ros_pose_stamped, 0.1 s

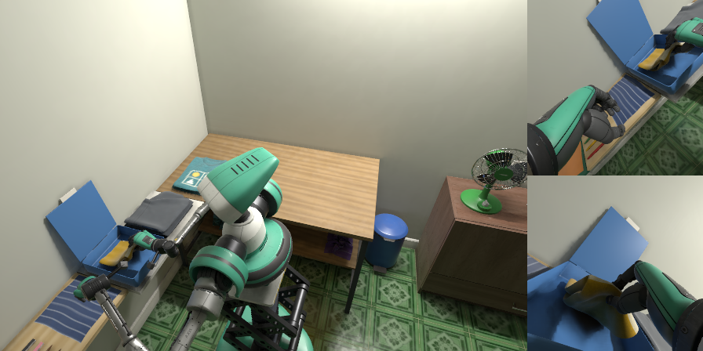R 597 56 110, 75 -3 -66, 66 -2 75, 5, tips 17 35 125, 22 54 127, 8 54 127, -12 45 121, -28 49 109. L 464 356 230, 8 -3 -100, -96 26 -8, 26, tips 15 -26 125, 21 -68 125, 4 -67 125, -13 -68 122, -28 -70 109. Base. Camera -322 727 1238, 28 -74 -61, -94 -33 -3
right_pose: {position: {x: 0.5966, y: 0.0559, z: 0.1096}, orientation: {x: 0.656, y: 0.634, z: 0.285, w: 0.295}}
right_gripper: {position: 0.0047}
right_thumb: {thumb_x: 0.0169, thumb_y: 0.0345, thumb_z: 0.1251}
right_index: {index_x: 0.0220, index_y: 0.0541, index_z: 0.1268}
right_middle: {middle_x: 0.0076, middle_y: 0.0543, middle_z: 0.1273}
right_ring: {ring_x: -0.0125, ring_y: 0.0448, ring_z: 0.1206}
right_little: {little_x: -0.0280, little_y: 0.0491, little_z: 0.1092}
left_pose: {position: {x: 0.4640, y: 0.3557, z: 0.2298}, orientation: {x: -0.606, y: 0.795, z: -0.034, w: 0.023}}
left_gripper: {position: 0.0263}
left_thumb: {thumb_x: 0.0152, thumb_y: -0.0261, thumb_z: 0.1245}
left_index: {index_x: 0.0208, index_y: -0.0675, index_z: 0.1255}
left_middle: {middle_x: 0.0042, middle_y: -0.0673, middle_z: 0.1255}
left_ring: {ring_x: -0.0125, ring_y: -0.0678, ring_z: 0.1216}
left_little: {little_x: -0.0276, little_y: -0.0701, little_z: 0.1089}
base: {forward: 0.0000, left: 0.0000, turn_left: 0.000}

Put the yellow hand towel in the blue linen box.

right_pose: {position: {x: 0.5956, y: 0.0564, z: 0.1039}, orientation: {x: 0.663, y: 0.635, z: 0.276, w: 0.287}}
right_gripper: {position: 0.0000}
right_thumb: {thumb_x: 0.0196, thumb_y: 0.0736, thumb_z: 0.1059}
right_index: {index_x: 0.0187, index_y: 0.0301, index_z: 0.1159}
right_middle: {middle_x: 0.0047, middle_y: 0.0399, middle_z: 0.1206}
right_ring: {ring_x: -0.0119, ring_y: 0.0427, ring_z: 0.1192}
left_pose: {position: {x: 0.4639, y: 0.3557, z: 0.2298}, orientation: {x: -0.606, y: 0.795, z: -0.034, w: 0.023}}
left_gripper: {position: 0.0261}
left_thumb: {thumb_x: 0.0151, thumb_y: -0.0262, thumb_z: 0.1245}
left_index: {index_x: 0.0210, index_y: -0.0677, index_z: 0.1253}
left_middle: {middle_x: 0.0042, middle_y: -0.0672, middle_z: 0.1254}
left_ring: {ring_x: -0.0125, ring_y: -0.0680, ring_z: 0.1217}
base: {forward: 0.0001, left: 0.0000, turn_left: 0.000}
